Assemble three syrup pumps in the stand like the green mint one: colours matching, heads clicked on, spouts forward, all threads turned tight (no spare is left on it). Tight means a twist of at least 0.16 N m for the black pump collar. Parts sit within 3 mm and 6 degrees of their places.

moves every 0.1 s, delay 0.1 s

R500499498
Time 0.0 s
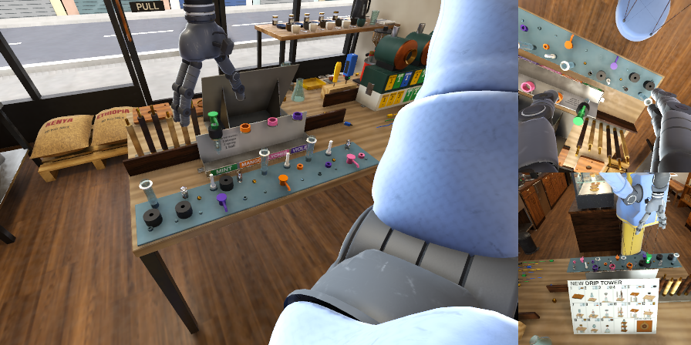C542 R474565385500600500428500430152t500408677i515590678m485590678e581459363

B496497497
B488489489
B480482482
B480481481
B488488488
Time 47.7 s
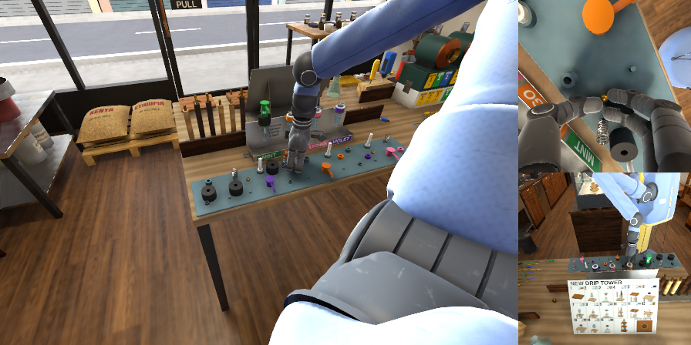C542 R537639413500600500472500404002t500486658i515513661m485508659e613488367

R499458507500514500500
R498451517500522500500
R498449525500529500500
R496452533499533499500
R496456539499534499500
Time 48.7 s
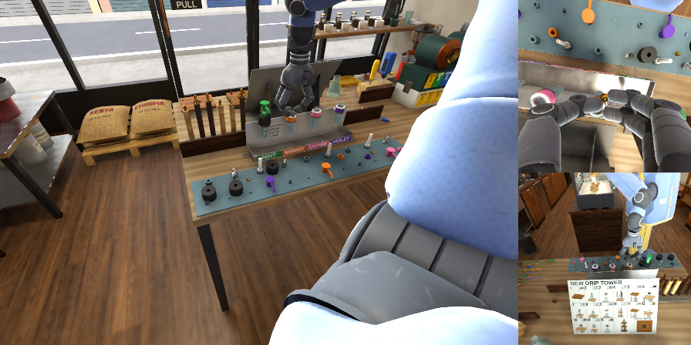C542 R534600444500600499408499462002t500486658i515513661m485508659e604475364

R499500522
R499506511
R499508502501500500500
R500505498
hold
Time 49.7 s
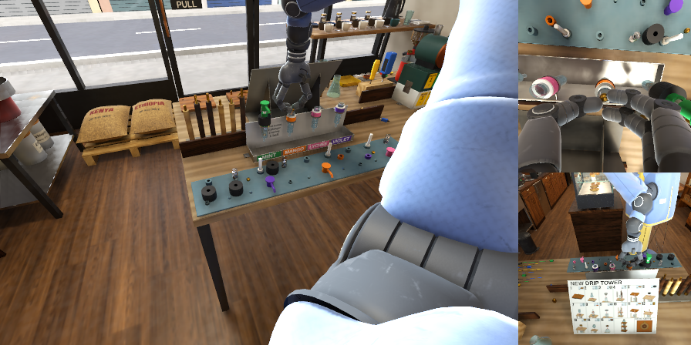C542 R534603452500600500405500467002t500485659i515512660m485507659e599477369

Rt500502499i500498499
R500499499t500500499i500500501
R500498499t500498500i500502500m500502500
R500496498t500497500i500503500m500503500
R500489497t500496500i500504499m500505500
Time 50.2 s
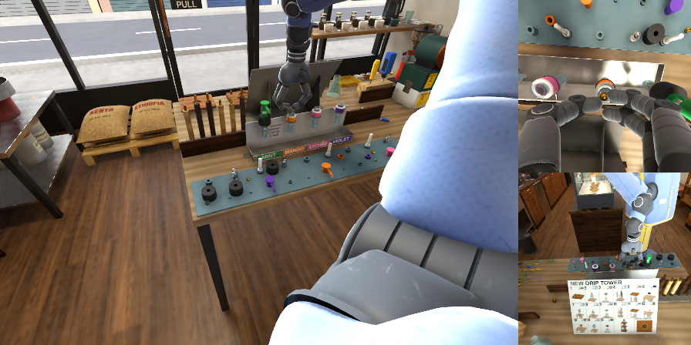C542 R534603452500600500405500467004t500484659i515513660m485508659e599477369

R500482494t500491500i500510500m500513501
R496473485500499500500m500514501
R490468475500498500500
R479469464500497500500
R470478455499496500500
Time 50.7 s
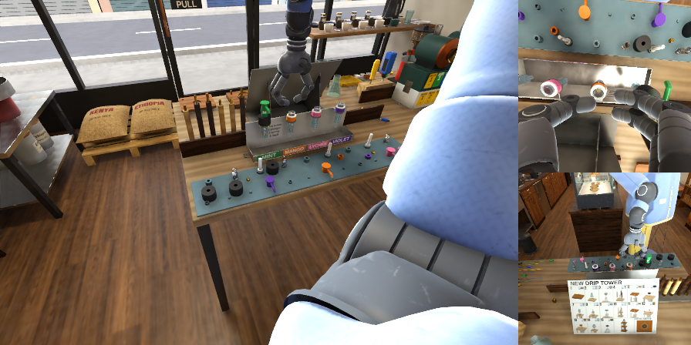C542 R531591445499600501406500466026t500475659i515523660m485523660e600472364

R463491451499494501500
R459501451499494501500e495497500
R457510453498494501500e490500506
R456516454498493501500e488503511
R456523456499493502500e486508516
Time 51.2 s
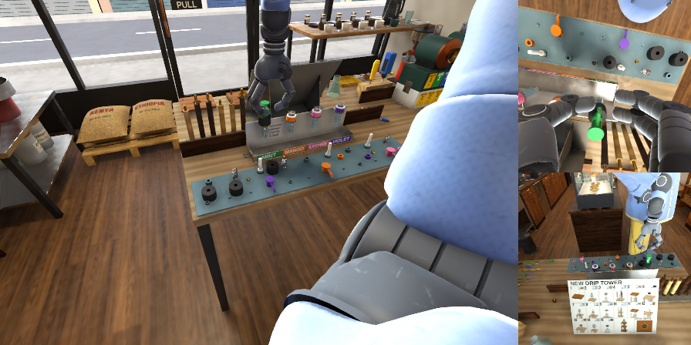C542 R511590422499600500410499456027t500475659i515524660m485524660e599467361

R458529459499493502500e482509519
R459535463498494502500
R462540468498494502500
R466546476499495502500
R473546484499496502500
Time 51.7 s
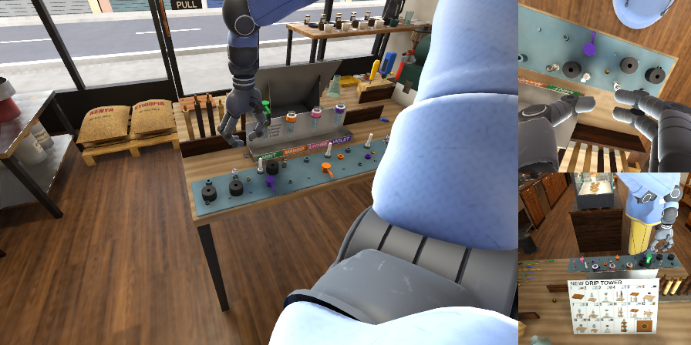C542 R490608403498600498416497446027t500475659i515524660m485524660e586470370

R482542492
R489536498
R495526500
R498516500
R500507499
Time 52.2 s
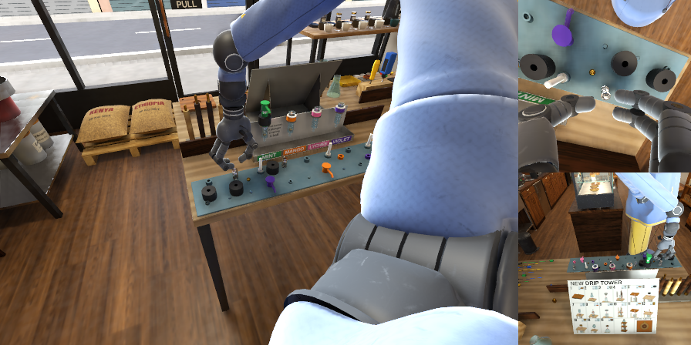C542 R483627401497600497417496444027t500475659i515524660m485524660e574478380

hold
R500499499
hold
hold
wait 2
R500508498
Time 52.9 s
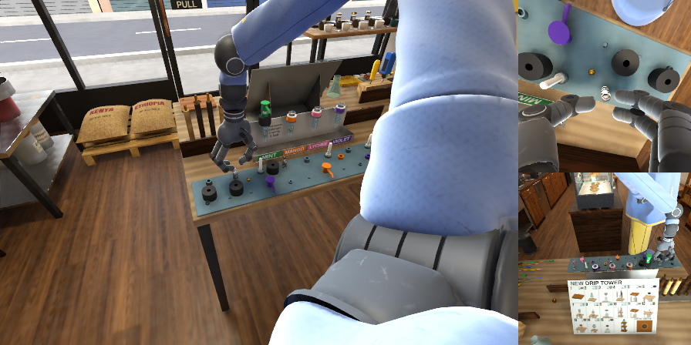C542 R483629401496600497417495444027t500475659i515524660m485524660e574479381

R500517499
R500520499
R499514499
R500507498
hold
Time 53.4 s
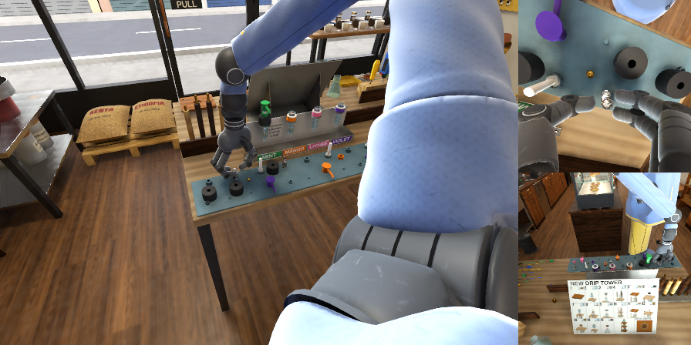C542 R483636401497600497417495444027t500475659i515524660m485524660e572483384

hold
hold
hold
Rt500507500i500495500m500495500
hold
Ri500495500m500495500
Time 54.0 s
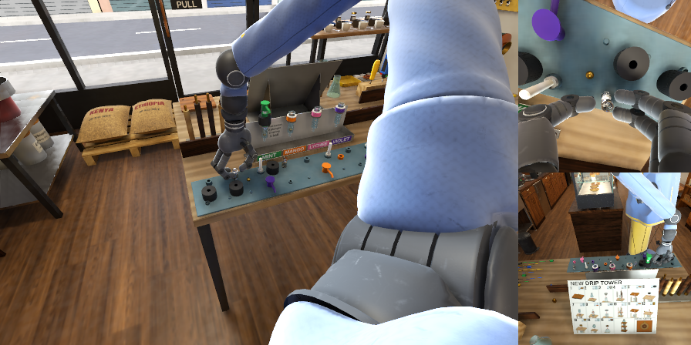C542 R483637401496600497417495444024t500476659i515523660m485523660e572483385

Rt500503499i500495500m500495500
Rt500502500i500495500m500495500
Rt500503500i500495500m500495500
Rt500503500i500495500m500495500
Rt500499500i500499500m500499500
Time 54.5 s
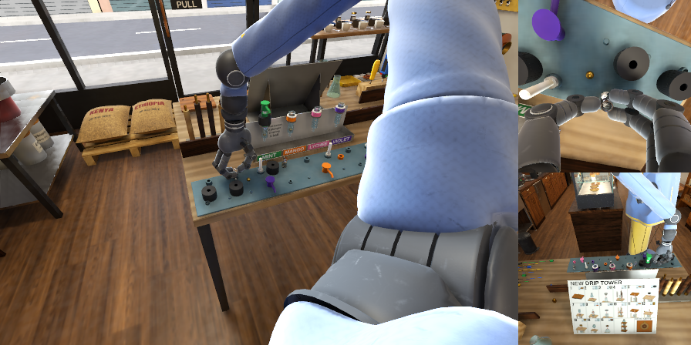C542 R483637401496600497417495444010t500483659i515515660m485515660e572483385

Rt500501498i500499499m500499499
Ri500499498
R500495499t500502498
R500488499t500503499i500497499m500498499
R501479498
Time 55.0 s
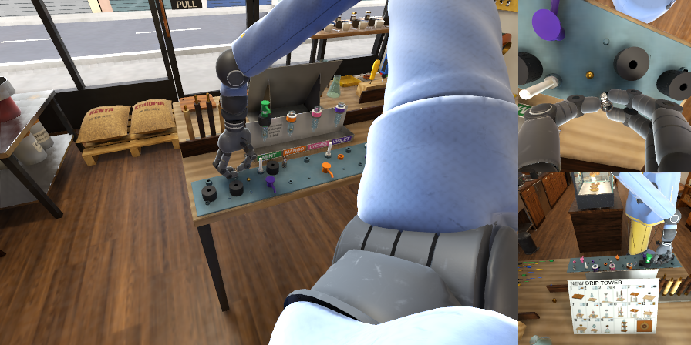C542 R483636401497600497417495444008t500483658i515514660m485514660e572483385

R502473496
R506464497500501500500m500497499
R512456500500502500500
R520451506500504500500
R527451513500505499500
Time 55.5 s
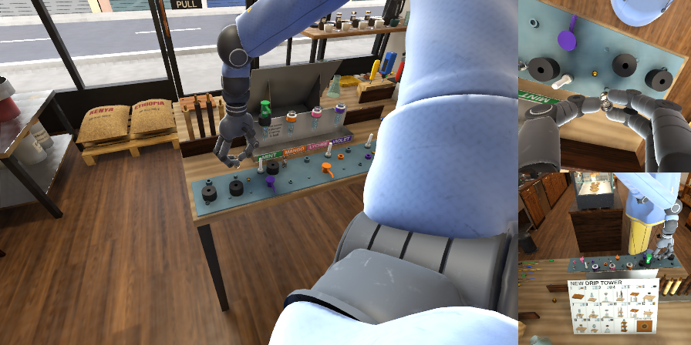C542 R486621401496600497416495445007t500484658i515513660m485513660e580476378

R532453520500505499500
R535458526500506499500
R538463530499506499500
R540467534499506499500
R540472536500506499500e516495486
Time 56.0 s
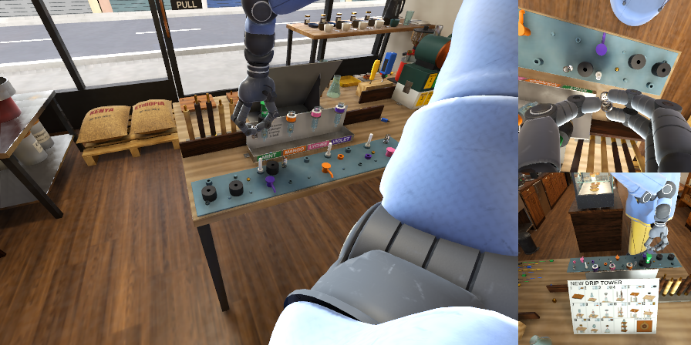C542 R502598412495600497412495454007t500484658i515513660m485513660e598472366

R542475539500507499500
R542480541500507499500
R542486543500506499500
R539493543501505498500
R534500542501504498500
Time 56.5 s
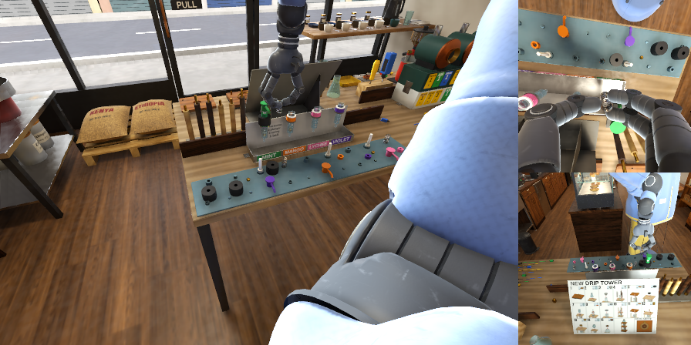C542 R523587433494600496407493464007t500484658i515513660m485513660e605471360

R526508537
R516516529501501499500
R508518518
R503515508
R501508501
